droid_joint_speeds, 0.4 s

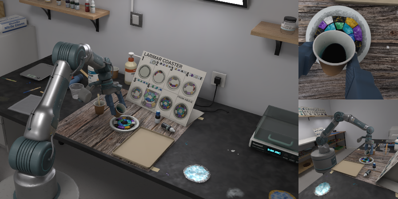R joints 2 44 80 -21 67 -51, 634 -106 64, -17 -32 -93, -85 52 -2, 52. Torso joints 45. Base. Camera -878 -606 1034, 85 18 -49, 24 -97 5

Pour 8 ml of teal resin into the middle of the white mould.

[0.01, 0.02, -0.01, 0.01, -0.02, -0.01, 0.43, 0.000, 0.000, 0.000, 0.000]
